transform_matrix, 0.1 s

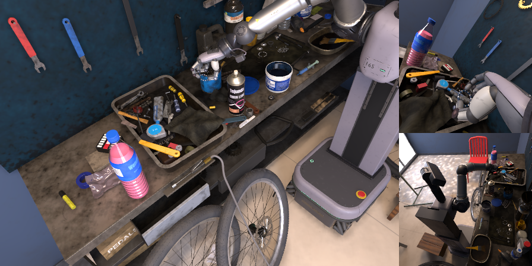R 606 -356 1033, 37 0 -93, 67 -70 26, 17, tips 14 18 91, 14 58 92, 5 38 52, -9 37 47. Camera 1097 304 1683, -37 -55 -74, -76 64 -10
matrix: 0.650 0.666 0.366 0.606 0.716 -0.698 -0.002 -0.356 0.254 0.263 -0.931 1.033; gripper: 0.017; thumb: 0.014 0.018 0.091; index: 0.014 0.058 0.092; middle: 0.005 0.038 0.052; ring: -0.009 0.037 0.047

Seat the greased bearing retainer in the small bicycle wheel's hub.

matrix: 0.537 0.764 0.358 0.633 0.835 -0.542 -0.096 -0.298 0.121 0.350 -0.929 1.028; gripper: 0.002; thumb: 0.014 0.022 0.089; index: 0.015 0.052 0.090; middle: 0.005 0.038 0.053
